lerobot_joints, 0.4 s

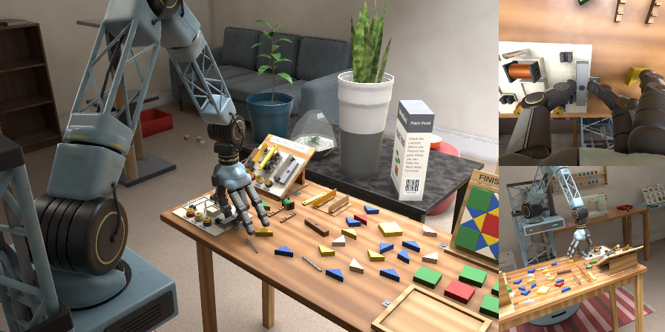R joints -29 37 -10 115 7 30 106, 610 203 34, 0 -4 -100, -1 -100 4, 16, tips 0 -21 176, 30 106 171, 0 18 178, -30 106 171. Torso joints 435. Base. Camera -212 -713 754, 64 65 -41, 71 -71 -2
{"j1.pos": -29.2, "j2.pos": 36.6, "j3.pos": -9.7, "j4.pos": 115.0, "j5.pos": 6.9, "j6.pos": 29.7, "j7.pos": 105.6, "grip.pos": 10, "thumb_x.pos": 0.0, "thumb_y.pos": -20.8, "thumb_z.pos": 175.6, "index_x.pos": 30.3, "index_y.pos": 106.4, "index_z.pos": 170.7, "middle_x.pos": 0.0, "middle_y.pos": 18.3, "middle_z.pos": 178.1, "ring_x.pos": -30.3, "ring_y.pos": 106.4, "ring_z.pos": 170.8, "t1.pos": 435.0, "forward.pos": 0.0, "left.pos": 0.0, "turn_left.pos": 0.0}

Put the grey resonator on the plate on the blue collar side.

{"j1.pos": -29.2, "j2.pos": 36.7, "j3.pos": -9.7, "j4.pos": 115.0, "j5.pos": 7.0, "j6.pos": 29.5, "j7.pos": 105.6, "grip.pos": 12, "thumb_x.pos": 0.0, "thumb_y.pos": -21.9, "thumb_z.pos": 175.8, "index_x.pos": 30.3, "index_y.pos": 106.5, "index_z.pos": 170.9, "middle_x.pos": 0.0, "middle_y.pos": 19.3, "middle_z.pos": 178.1, "ring_x.pos": -30.3, "ring_y.pos": 106.4, "ring_z.pos": 170.8, "t1.pos": 434.9, "forward.pos": 0.0, "left.pos": 0.0, "turn_left.pos": 0.0}
